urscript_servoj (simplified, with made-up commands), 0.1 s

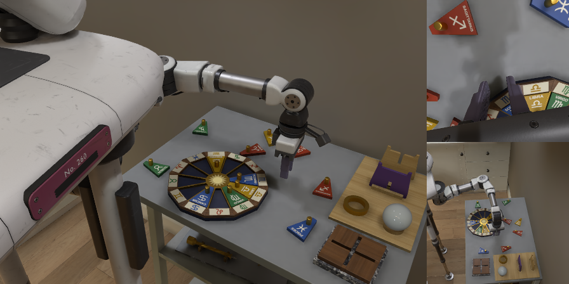R joints -5 98 86 103 81 92 -3, 579 -364 950, 0 0 -100, -99 10 0, 27. Torso joints 624. Base. Camera -270 -455 1609, 78 27 -57, 34 -94 1
servoj([-0.0882, 1.7065, 1.5037, 1.7997, 1.4212, 1.6080, -0.0437])
rq_move(191)
set_torso([0.624])
set_base([0.000, 0.000, 0.0000])

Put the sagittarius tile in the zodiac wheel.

servoj([0.0568, 1.6933, 1.5403, 1.5658, 1.4456, 1.6000, 0.0372])
